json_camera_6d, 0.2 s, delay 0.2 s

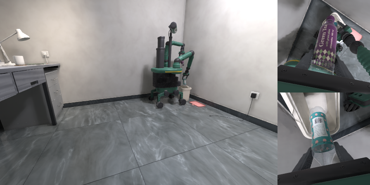R 933 -279 2371, 0 69 72, -100 2 -2, 62. L 825 -653 2273, -10 98 19, 59 21 -78, 58. Base. Camera 822, -2 -96 -28
{"right": {"position": [0.933, -0.279, 2.371], "rotation": [0.028, 0.723, -0.691, -1.000, 0.018, -0.021], "gripper": 0.062}, "left": {"position": [0.825, -0.653, 2.273], "rotation": [0.802, -0.040, 0.596, 0.589, 0.212, -0.779], "gripper": 0.058}, "base": [0.000, 0.000, 0.000]}

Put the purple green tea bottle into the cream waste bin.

{"right": {"position": [0.935, -0.188, 2.417], "rotation": [0.020, 0.730, -0.683, -1.000, 0.020, -0.008], "gripper": 0.053}, "left": {"position": [0.825, -0.653, 2.272], "rotation": [0.802, -0.038, 0.596, 0.589, 0.213, -0.779], "gripper": 0.048}, "base": [0.000, 0.000, 0.000]}
